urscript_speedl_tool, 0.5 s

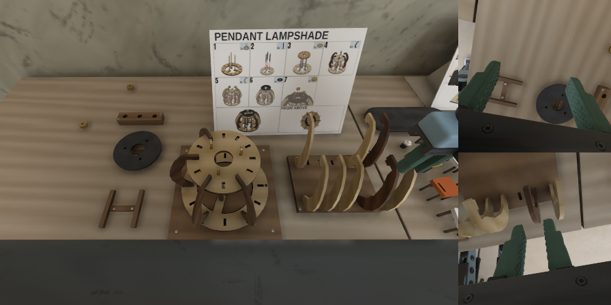R 343 329 184, -1 100 0, 100 1 2, 22. L -426 253 217, -21 98 -2, -5 1 100, 76. Base. Head 0 57. Camera 533, 0 84 54, 100 0 0

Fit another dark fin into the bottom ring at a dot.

speedl(in_tool([-0.001, -0.002, 0.027, 0.00, 0.00, 0.02]), a=5) # right
rq_move(205) # right
speedl(in_tool([0.000, 0.000, 0.000, 0.00, 0.00, 0.00]), a=5) # left
rq_move(79) # left
set_base([0.000, 0.000, 0.000])
set_head([0.00, 0.00])
